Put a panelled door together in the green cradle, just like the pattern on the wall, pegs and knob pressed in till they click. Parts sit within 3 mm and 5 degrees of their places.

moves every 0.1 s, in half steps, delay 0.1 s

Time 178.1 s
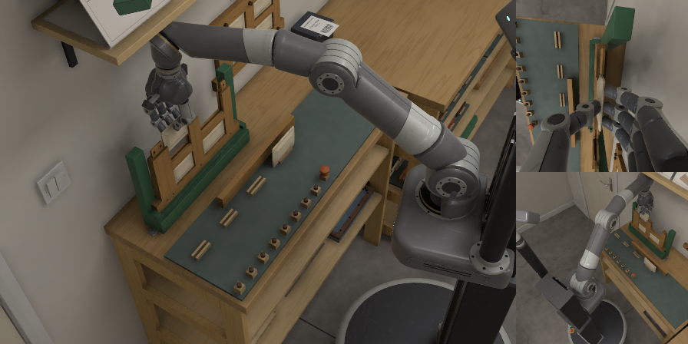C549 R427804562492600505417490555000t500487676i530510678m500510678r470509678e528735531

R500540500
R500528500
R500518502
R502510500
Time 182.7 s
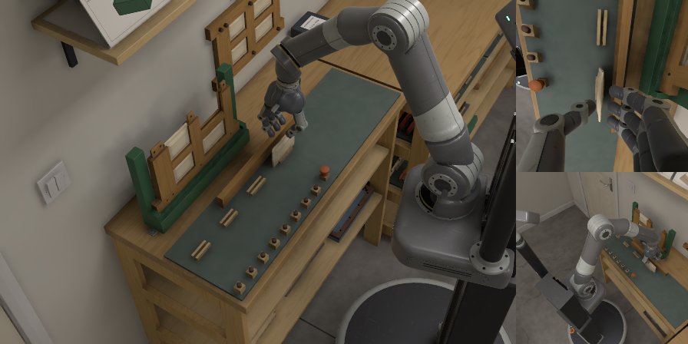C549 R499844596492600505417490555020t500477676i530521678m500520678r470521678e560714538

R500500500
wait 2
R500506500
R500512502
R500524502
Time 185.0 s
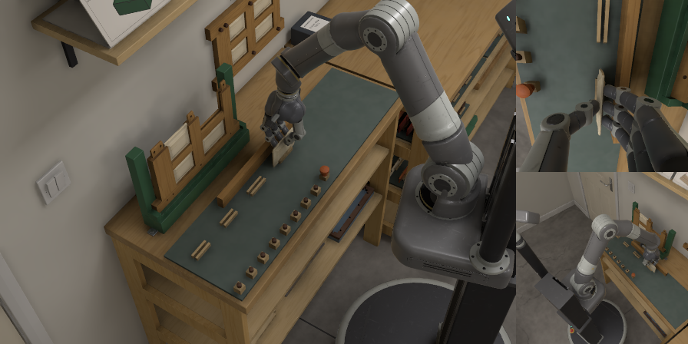C549 R499854596492600506417490555001t500486676i530510678m500510678r470510678e556717541

R500500500t500524488i500489495m500490495r500489495
R500494500
R500486500t500522489
R498470500
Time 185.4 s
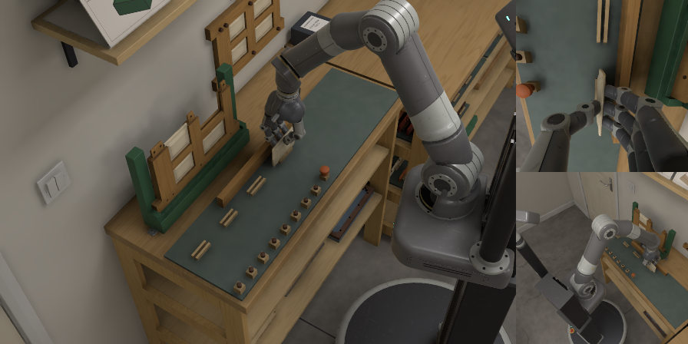C549 R499852596492600506417490555000t500487675i530510678m500510677r470510678e557717541

R494454498
R488438495
R479424492
R467414489
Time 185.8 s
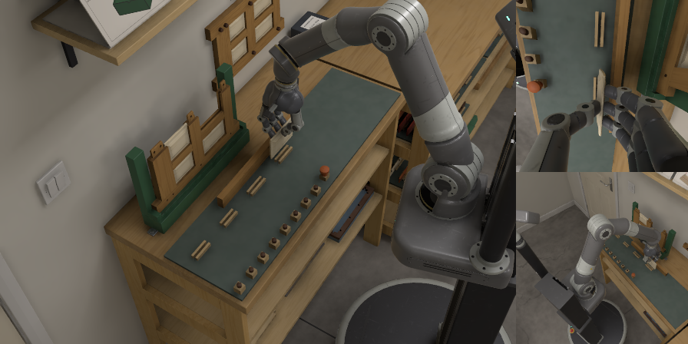C549 R496839595492599506417490555000t500487675i530510678m500510677r470510678e561713536

R459410487
R451412484
R443414481
R437418481
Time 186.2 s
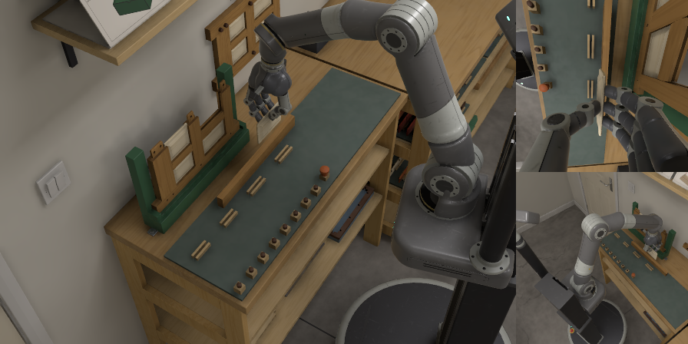C549 R486820592492599506417490555000t500487675i530510678m500510677r470510678e563712532

R433422481
R431424483498500500500
R429426484
R425432488
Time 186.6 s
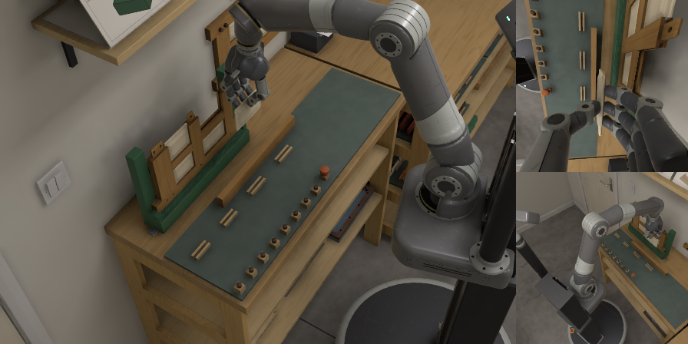C549 R471802588492600505417490555000t500487675i530510678m500510677r470510678e558714532

R424440492
R428454502
R435466511
R446482518
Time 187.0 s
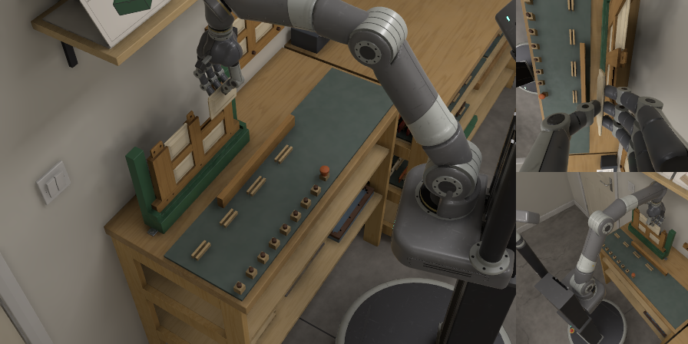C549 R455791587492600505417491555000t500487675i530510678m500510677r470510678e546721535

R456494519
R469502518
R481504515
R489504509
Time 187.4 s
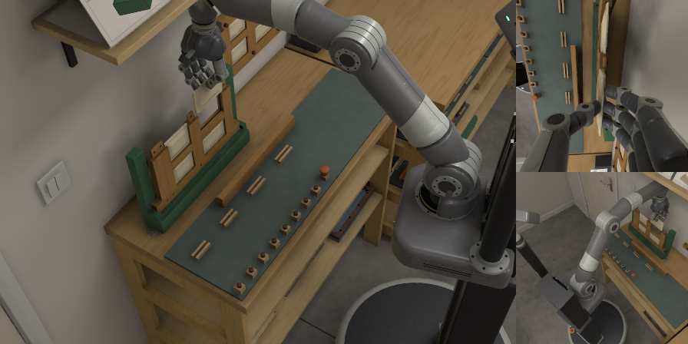C549 R448791591492600505417491555000t500487675i530510678m500510677r470510678e539728539

R496502504
hold
hold
R500500500
R500502502
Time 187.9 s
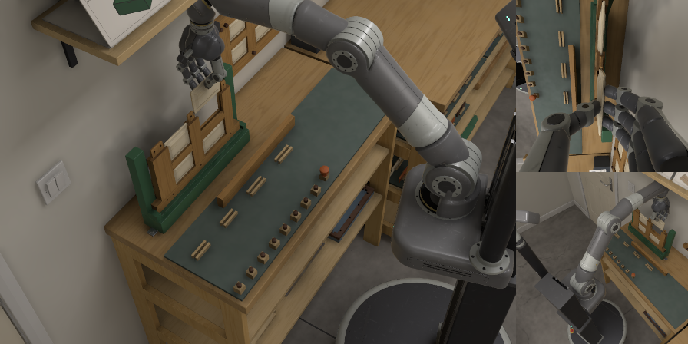C549 R447792591492600505417490555000t500487675i530510678m500510677r470510678e539728539

R498506502
R498508502
R500508502
R500508502
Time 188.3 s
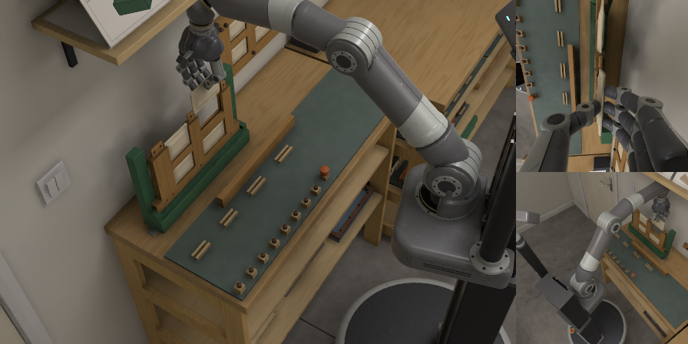C549 R447793592492600505417491555000t500487675i530510678m500510677r470510678e538728539

R500508502
R500510500
R500510500
R500508500
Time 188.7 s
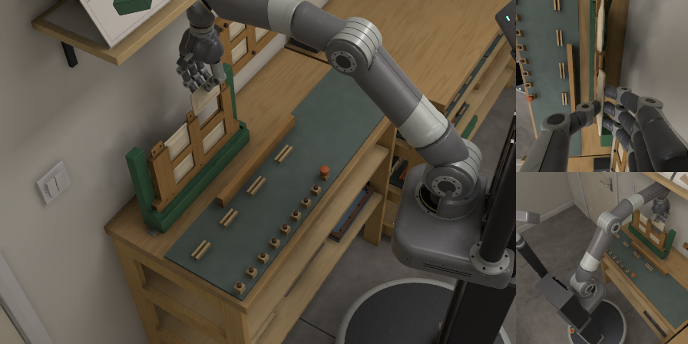C549 R447795592492600505417491555000t500487675i530510678m500510677r470510678e538729540

R500508500
R500508500
R500506500
hold
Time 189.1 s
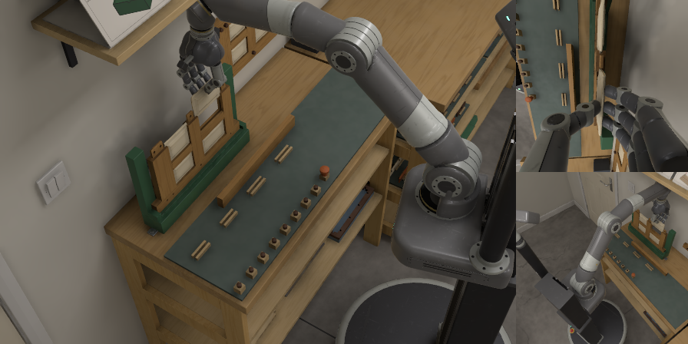C549 R447797592492600505417491555000t500487675i530510678m500510677r470510678e538729540

hold
hold
R502510500
R502522500
R500536500
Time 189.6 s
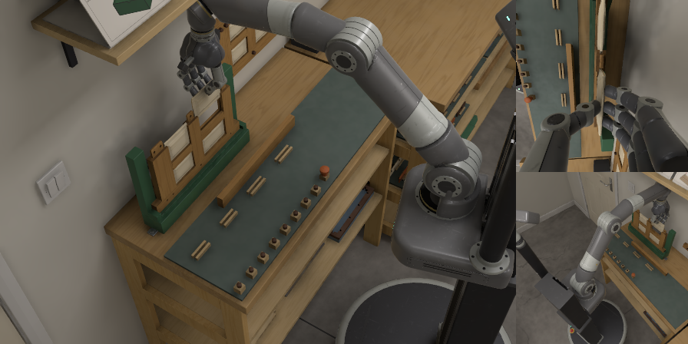C549 R447799592492600505417491555000t500487675i530510678m500510677r470510678e538729539

R500544500
R500546498
R500540498
R500528500
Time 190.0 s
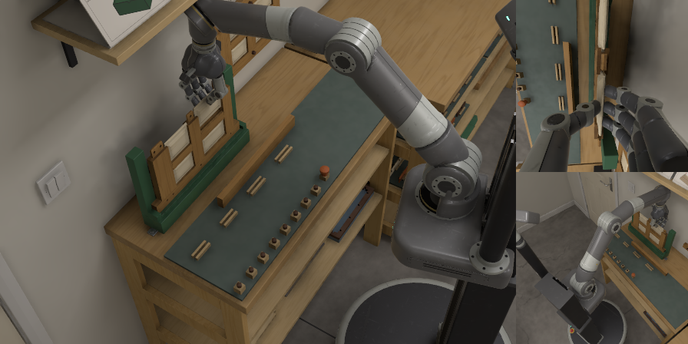C549 R447809592492600505417491555000t500487675i530510678m500510677r470510678e538729540

R500518500
R500510500
R500506500t500516492i500491496m500492497r500491496
Rt500506498i500497499m500497499r500497499
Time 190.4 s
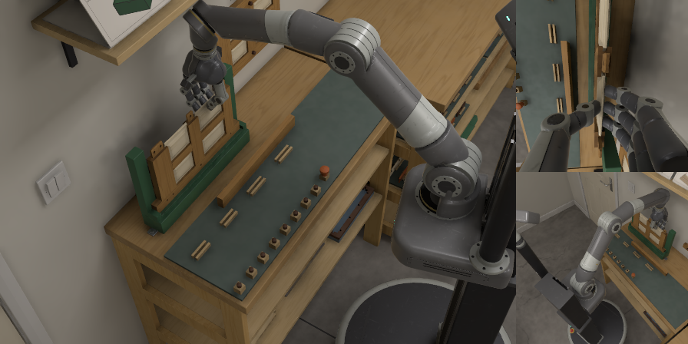C549 R447812592492600505417490555000t500487675i530510678m500510677r470510678e537729540

R502502500t500499500i500501500m500501500r500501500
Rt500498500i500502500m500502500r500502500
Rt500497500i500503500m500503500r500503500
Rt500496500i500504500m500504500r500504500
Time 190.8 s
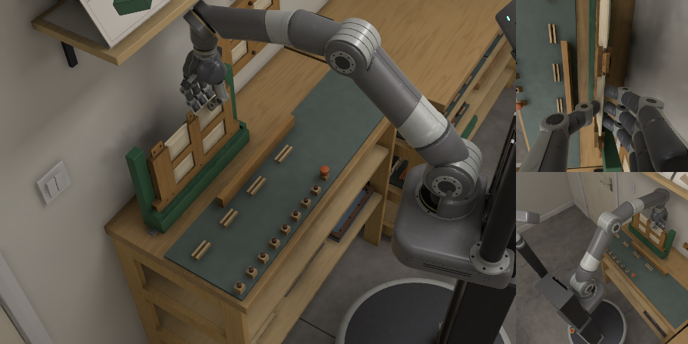C549 R447812592492600505417490555004t500485676i530513678m500513678r470512678e537729540

Rt500492500i500508500m500508500r500509500
Rr500507500
Rt500496500
Rt500498500
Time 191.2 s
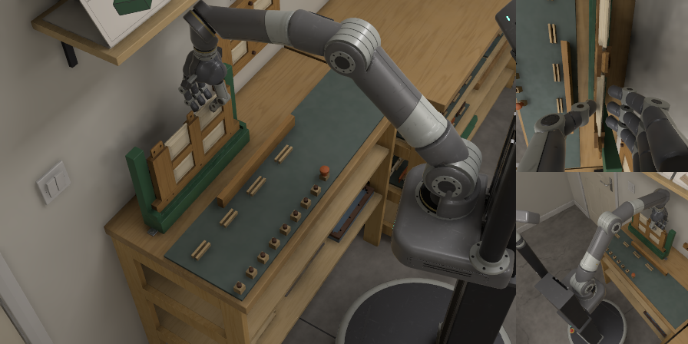C549 R447812592492600505417490555018t500478676i530520678m500520678r470520678e537729540

hold
hold
R500492500
R500484500
R502472498500502500500
